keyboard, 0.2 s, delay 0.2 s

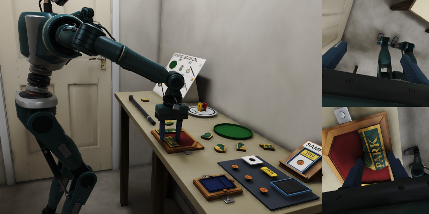R 52 365 838, 0 100 -1, -95 0 -32, 49. L -455 115 1634, 1 100 1, 57 1 -82, 110. Base. Camera 392, 1 29 96, 100 -5 0

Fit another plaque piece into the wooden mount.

R> r11 w1 z10
